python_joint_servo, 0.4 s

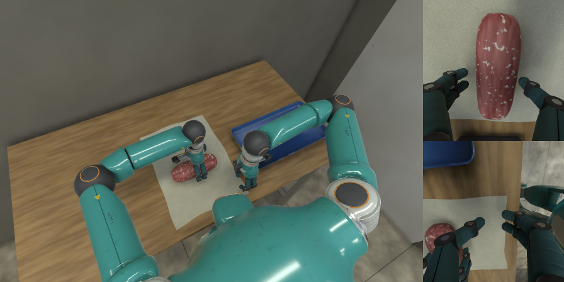R joints 75 59 -66 140 -95 88 96, 271 -130 79, -2 5 -100, -100 0 2, 28, tips 0 -23 145, 12 22 146, -12 22 146. L joints 87 31 -76 97 -97 86 84, 405 -5 43, 0 0 -100, 100 0 0, 85, tips 0 52 146, 12 -50 147, -12 -51 147. Torso joints 484. Base. Camera 23 143 869, 47 -26 -84, -43 -90 4
right.servo_j([1.310, 1.024, -1.158, 2.437, -1.666, 1.539, 1.679])
right.gripper.move(0.028)
right.move_thumb(0.000, -0.023, 0.145)
right.move_index(0.012, 0.022, 0.146)
right.move_middle(-0.012, 0.022, 0.146)
left.servo_j([1.513, 0.534, -1.332, 1.694, -1.696, 1.493, 1.461])
left.gripper.move(0.085)
left.move_thumb(0.000, 0.052, 0.146)
left.move_index(0.012, -0.050, 0.147)
left.move_middle(-0.012, -0.051, 0.147)
torso.move(0.484)
base.move(0.000, 0.000, 0.000)

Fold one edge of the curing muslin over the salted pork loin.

right.move_index(0.012, 0.022, 0.147)
right.move_middle(-0.012, 0.022, 0.147)
left.servo_j([1.591, 0.564, -1.265, 1.718, -1.604, 1.567, 1.469])
left.gripper.move(0.086)
left.move_thumb(0.000, 0.052, 0.145)
left.move_index(0.012, -0.051, 0.147)
left.move_middle(-0.012, -0.052, 0.147)
